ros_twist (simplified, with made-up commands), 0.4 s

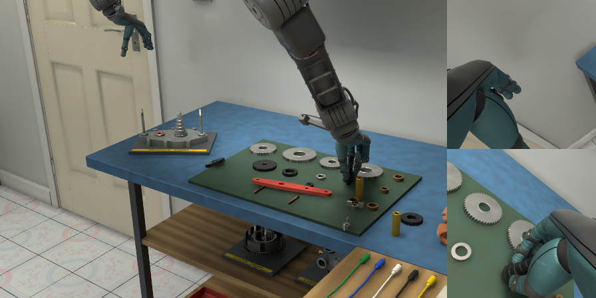R 365 -441 845, 1 0 -100, 96 29 1, 13, tips 15 34 124, 23 61 125, 6 62 125, -10 40 64. L 299 491 1012, 1 0 -100, -99 -17 -1, 96, tips 15 12 123, 21 -106 124, 4 -106 125, -13 -107 122. Base. Camera -648 -1366 1473, 53 76 -38, 81 -59 -5

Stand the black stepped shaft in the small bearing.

right_twist: {linear: {x: -0.001, y: 0.000, z: 0.039}, angular: {x: 0.00, y: 0.00, z: 0.00}}
right_gripper: {position: 0.000}
right_thumb: {thumb_x: 0.001, thumb_y: 0.010, thumb_z: -0.005}
right_index: {index_x: -0.001, index_y: -0.008, index_z: -0.003}
right_middle: {middle_x: 0.000, middle_y: -0.006, middle_z: -0.002}
right_ring: {ring_x: 0.000, ring_y: 0.000, ring_z: -0.008}
left_twist: {linear: {x: 0.000, y: 0.000, z: 0.000}, angular: {x: 0.00, y: 0.00, z: 0.00}}
left_gripper: {position: 0.096}
left_thumb: {thumb_x: 0.000, thumb_y: 0.000, thumb_z: 0.000}
left_index: {index_x: 0.000, index_y: 0.000, index_z: 0.000}
left_middle: {middle_x: 0.000, middle_y: 0.000, middle_z: 0.000}
left_ring: {ring_x: 0.000, ring_y: 0.000, ring_z: 0.000}
cmd_vel: {linear: {x: 0.000, y: 0.000}, angular: {z: 0.000}}
